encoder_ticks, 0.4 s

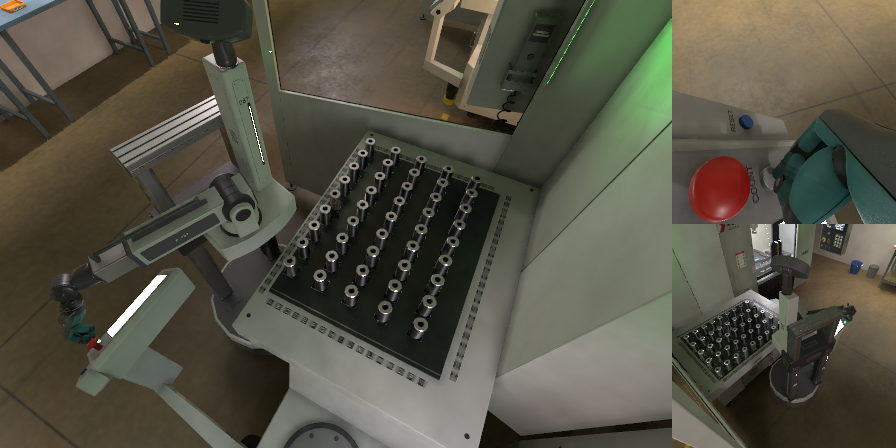R joints 101 86 90 20 -68 20, 25 -622 37, 57 18 -80, -33 -84 -43, 0, tips 22 45 80, 18 50 119, 6 37 87, -9 32 78, -19 32 71. Torso joints 623. Base. Camera 831 -275 1216, -40 40 -83, 71 70 0
3201,3023,90,2280,1270,2276,0,22,45,80,18,50,119,6,37,87,-9,32,78,-19,32,71,623,0,0,2048

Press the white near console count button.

3191,3012,86,2278,1284,2282,0,22,45,80,17,49,119,6,37,87,-9,32,78,-18,32,71,623,0,0,2047
